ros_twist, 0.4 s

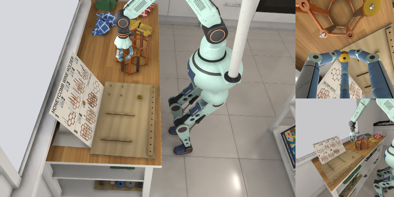R 471 -25 169, 0 0 -100, -32 95 0, 20, tips 0 -18 146, 16 9 145, -15 9 146. Base. Camera 570 1184 1189, -14 -65 -75, -99 15 6

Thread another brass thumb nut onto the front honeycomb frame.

twist: {linear: {x: 0.004, y: -0.143, z: 0.074}, angular: {x: 0.01, y: 0.01, z: 0.84}}
gripper: {position: 0.005}
thumb: {thumb_x: 0.000, thumb_y: 0.000, thumb_z: 0.000}
index: {index_x: 0.000, index_y: 0.000, index_z: 0.000}
middle: {middle_x: 0.000, middle_y: 0.000, middle_z: 0.000}
cmd_vel: {linear: {x: 0.000, y: 0.000}, angular: {z: 0.000}}
